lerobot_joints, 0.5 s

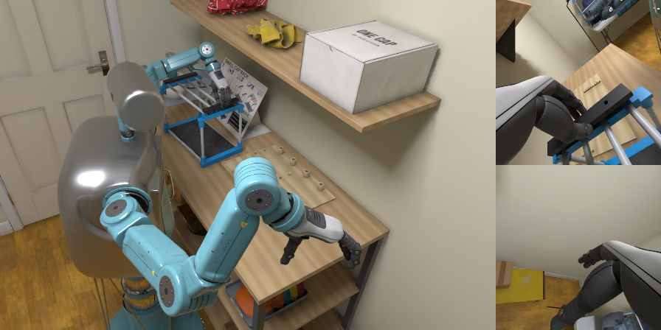R joints 113 61 -38 74 62 -116 7, 439 -514 554, 9 -1 -100, 98 -17 9, 96, tips 15 -12 123, 21 106 124, 4 106 125. L joints 103 94 -83 81 127 -89 -67, 364 522 302, 4 -8 -100, -52 85 -9, 19, tips 15 -28 125, 21 -61 126, 5 -62 125. Torso joints 355. Base. Camera 223 -934 1122, 14 77 -62, 99 -15 4
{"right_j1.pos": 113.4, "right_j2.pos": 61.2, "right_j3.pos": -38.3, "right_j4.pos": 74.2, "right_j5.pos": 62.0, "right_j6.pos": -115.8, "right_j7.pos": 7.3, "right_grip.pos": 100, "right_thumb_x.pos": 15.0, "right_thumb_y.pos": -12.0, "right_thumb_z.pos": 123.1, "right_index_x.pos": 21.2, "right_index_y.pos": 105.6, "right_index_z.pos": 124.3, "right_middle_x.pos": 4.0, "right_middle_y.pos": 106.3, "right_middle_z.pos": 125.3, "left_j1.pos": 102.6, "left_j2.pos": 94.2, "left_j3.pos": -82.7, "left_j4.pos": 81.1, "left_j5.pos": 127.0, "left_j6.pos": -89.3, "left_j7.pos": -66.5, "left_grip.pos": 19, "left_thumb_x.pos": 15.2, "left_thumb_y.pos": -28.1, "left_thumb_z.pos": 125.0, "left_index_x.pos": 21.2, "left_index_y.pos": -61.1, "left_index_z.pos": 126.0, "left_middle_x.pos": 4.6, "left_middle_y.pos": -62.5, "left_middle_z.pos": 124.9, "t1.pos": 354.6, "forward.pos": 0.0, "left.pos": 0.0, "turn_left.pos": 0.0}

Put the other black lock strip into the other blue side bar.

{"right_j1.pos": 113.4, "right_j2.pos": 61.2, "right_j3.pos": -38.3, "right_j4.pos": 74.2, "right_j5.pos": 62.0, "right_j6.pos": -115.8, "right_j7.pos": 7.3, "right_grip.pos": 100, "right_thumb_x.pos": 15.0, "right_thumb_y.pos": -12.0, "right_thumb_z.pos": 123.1, "right_index_x.pos": 21.2, "right_index_y.pos": 105.6, "right_index_z.pos": 124.3, "right_middle_x.pos": 4.0, "right_middle_y.pos": 106.3, "right_middle_z.pos": 125.3, "left_j1.pos": 102.2, "left_j2.pos": 93.6, "left_j3.pos": -82.8, "left_j4.pos": 81.0, "left_j5.pos": 126.4, "left_j6.pos": -89.4, "left_j7.pos": -67.4, "left_grip.pos": 4, "left_thumb_x.pos": 17.6, "left_thumb_y.pos": -50.3, "left_thumb_z.pos": 118.1, "left_index_x.pos": 20.2, "left_index_y.pos": -45.6, "left_index_z.pos": 120.3, "left_middle_x.pos": 4.7, "left_middle_y.pos": -57.0, "left_middle_z.pos": 122.7, "t1.pos": 354.6, "forward.pos": 0.0, "left.pos": 0.0, "turn_left.pos": 0.0}
